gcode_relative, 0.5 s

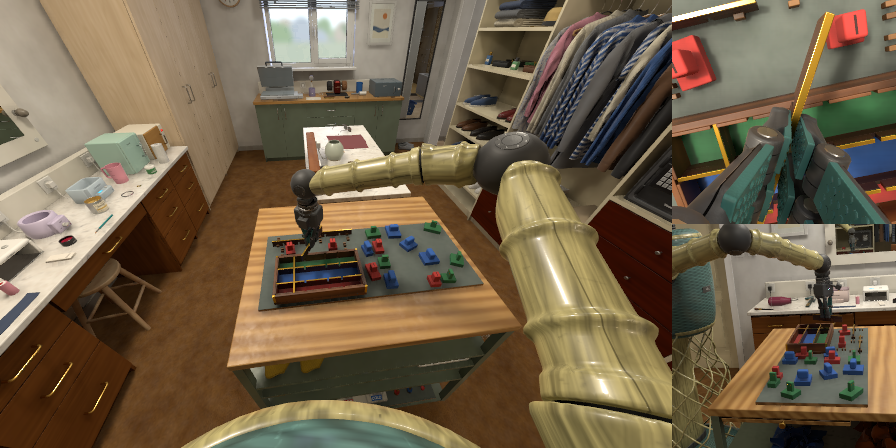R 740 149 142, 4 -1 -100, -28 -96 -1, 4. Base. Camera 135 7 719, 77 7 -63, 9 -100 0

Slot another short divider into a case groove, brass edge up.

G91 G1 X-57.9 Y-51.8 Z-24.6 A0.2 B-0.8 C26.0 S0.0
